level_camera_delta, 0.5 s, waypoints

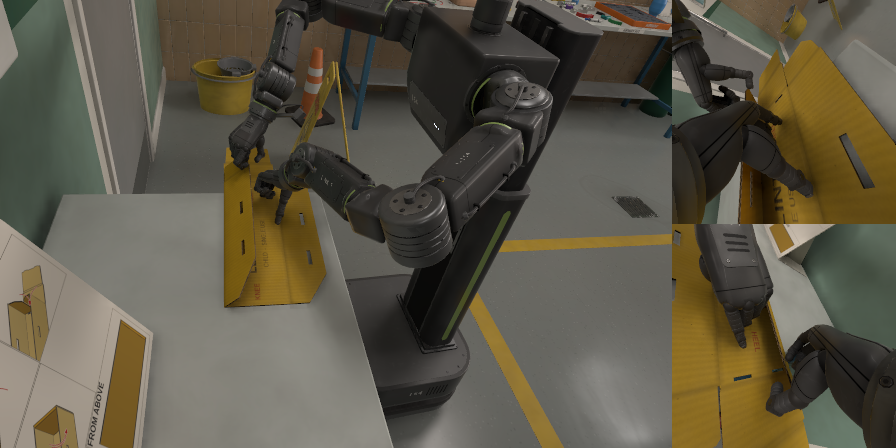R -114 615 891, 0 100 0, -56 0 -83, 20, tips 13 13 91, 16 54 85, 5 37 63, -9 34 55, -18 33 50. L -55 650 798, -28 95 -14, 45 0 -89, 61, tips 13 11 103, 14 -88 104, 5 -37 62, -8 -34 56, -18 -33 50. Base. Camera 1460, 10 65 76, 99 -15 0

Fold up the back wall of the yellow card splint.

R504506501500499499503t500500500i499507506m500500499r500500501l500500500 L498510498499501499484t504491503i501506501m500500500r500500500l500500500 B500500500
